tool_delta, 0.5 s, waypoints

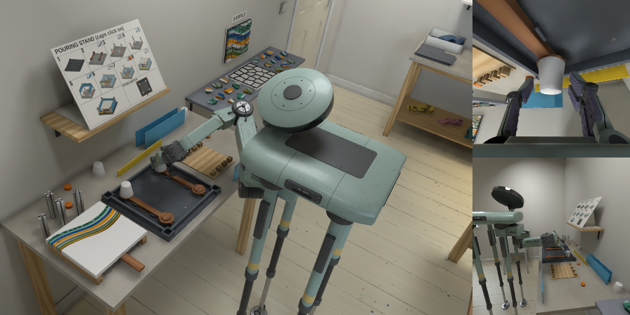R -200 1186 1422, -30 73 61, -89 2 -45, 64. Base. Camera 2085, 7 62 78, 99 -11 0

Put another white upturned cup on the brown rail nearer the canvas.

R464528472502499501500 B500500500
